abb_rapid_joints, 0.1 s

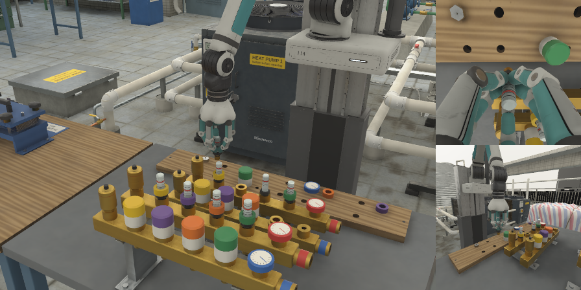R joints 19 42 108 0 29 -55, 536 -161 134, 1 0 -100, 81 59 1, 11, tips 0 -13 146, 13 -4 147, 8 11 147, -8 10 146, -12 -4 146. Torso joints 868. Base. Camera 1520 390 712, -78 -43 -45, -49 87 0
MoveAbsJ [18.7,42.3,108.3,-0.1,28.7,-54.8], vmax, fine, tool0;
g_MoveTo 11.0;
Set_thumb [0.0,-13.4,146.0];
Set_index [12.8,-4.4,146.6];
Set_middle [8.2,11.0,146.6];
Set_ring [-8.2,10.5,146.3];
Set_little [-12.5,-4.1,146.0];
Set_torso [867.8];
Set_base [0.0,0.0,0.0];

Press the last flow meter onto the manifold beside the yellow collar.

MoveAbsJ [14.0,40.3,105.8,-0.1,33.5,-50.1], vmax, fine, tool0;
g_MoveTo 0.0;
Set_thumb [0.0,-5.8,141.7];
Set_index [0.1,0.0,139.0];
Set_middle [0.2,1.0,138.9];
Set_ring [-0.2,0.3,138.9];
Set_little [-0.6,-0.2,138.9];
Set_base [-0.1,0.0,0.0];
